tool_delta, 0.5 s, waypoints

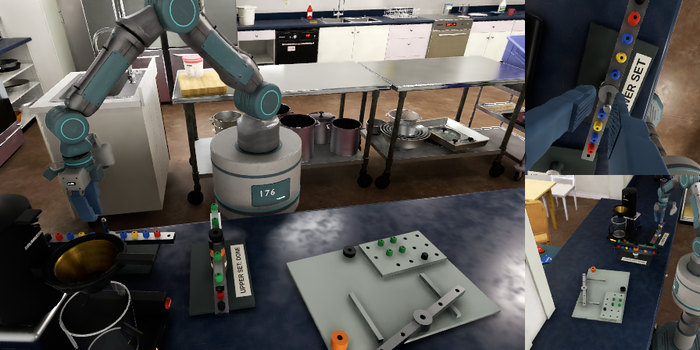R -454 559 749, -1 100 0, -4 0 100, 22. Base. Camera 720, -1 52 86, 100 1 0

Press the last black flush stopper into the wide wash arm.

R299484471499499493500 B500500500
